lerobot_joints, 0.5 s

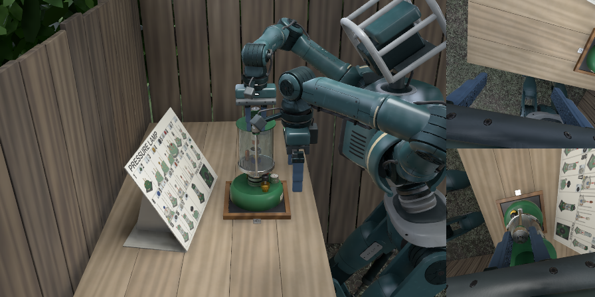R joints 125 23 -99 99 -58 91 -18, 395 -53 299, 1 0 -100, 100 2 1, 29. L joints -8 126 37 119 -46 92 -135, 314 273 332, 0 0 -100, 0 -100 0, 110. Torso joints 351. Base. Camera 413 1234 881, 5 -89 -45, -100 -4 -4
{"right_j1.pos": 124.9, "right_j2.pos": 23.5, "right_j3.pos": -98.6, "right_j4.pos": 98.8, "right_j5.pos": -58.1, "right_j6.pos": 91.4, "right_j7.pos": -17.7, "right_grip.pos": 26, "left_j1.pos": -7.8, "left_j2.pos": 125.8, "left_j3.pos": 37.0, "left_j4.pos": 119.3, "left_j5.pos": -46.4, "left_j6.pos": 92.5, "left_j7.pos": -135.3, "left_grip.pos": 100, "t1.pos": 350.5, "forward.pos": 0.0, "left.pos": 0.0, "turn_left.pos": 0.0}

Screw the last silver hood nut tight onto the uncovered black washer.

{"right_j1.pos": 117.1, "right_j2.pos": 23.7, "right_j3.pos": -89.3, "right_j4.pos": 98.7, "right_j5.pos": -63.9, "right_j6.pos": 97.9, "right_j7.pos": -77.7, "right_grip.pos": 26, "left_j1.pos": -7.8, "left_j2.pos": 125.8, "left_j3.pos": 36.9, "left_j4.pos": 119.3, "left_j5.pos": -46.4, "left_j6.pos": 92.5, "left_j7.pos": -135.3, "left_grip.pos": 100, "t1.pos": 350.6, "forward.pos": 0.0, "left.pos": 0.0, "turn_left.pos": 0.0}
